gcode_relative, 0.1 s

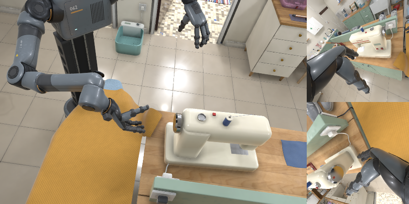R 716 -108 240, 41 90 -12, 12 -19 -98, 96, tips 17 -13 122, 29 106 123, 6 107 125, -18 107 121. L 572 234 390, 0 0 -100, -100 0 0, 96, tips 17 13 122, 29 -106 123, 6 -107 125, -18 -107 121. Camera 1069 -440 1008, -41 43 -80, 62 78 10

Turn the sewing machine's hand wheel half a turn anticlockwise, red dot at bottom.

T1 G91 G1 X6.0 Y6.7 Z-1.0 A2.8 B1.4 C-2.9 S96.0
